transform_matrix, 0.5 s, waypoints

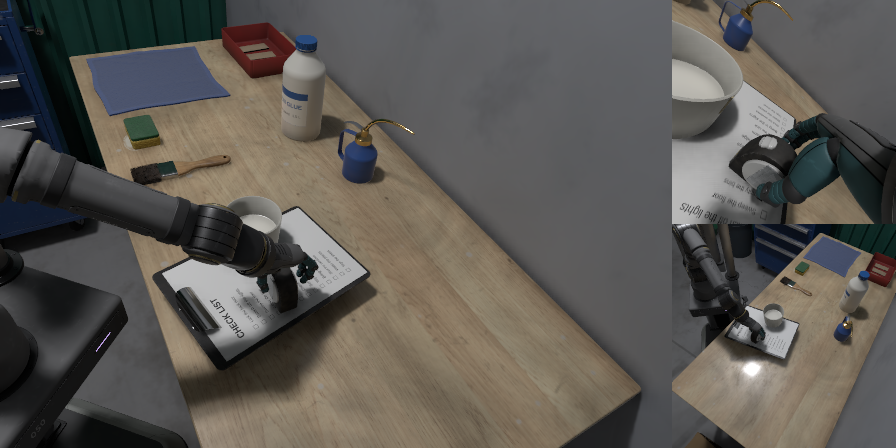R 455 245 99, -2 9 -100, 72 69 4, 52, tips 13 7 104, 18 71 105, 4 71 105. Camera 608 -216 717, -12 70 -70, 96 27 11
matrix: -0.690 0.723 -0.024 0.455 0.719 0.689 0.087 0.245 0.080 0.043 -0.996 0.099; gripper: 0.052; thumb: 0.013 0.007 0.104; index: 0.018 0.071 0.105; middle: 0.004 0.071 0.105

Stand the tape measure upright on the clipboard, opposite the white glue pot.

matrix: -0.690 0.723 -0.024 0.443 0.719 0.689 0.087 0.237 0.079 0.043 -0.996 0.164; gripper: 0.056; thumb: 0.013 0.005 0.104; index: 0.018 0.074 0.105; middle: 0.004 0.074 0.105
